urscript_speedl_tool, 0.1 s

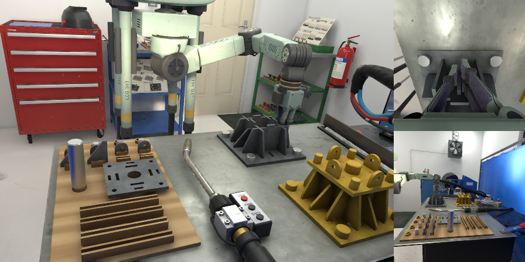R 304 371 885, 0 100 0, 35 0 -94, 5. Base. Camera 432, 3 40 91, 100 -8 0

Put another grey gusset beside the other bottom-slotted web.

speedl(in_tool([0.002, 0.002, 0.020, 0.00, 0.00, 0.00]), a=5)
rq_move(255)
set_base([0.000, 0.000, 0.00])
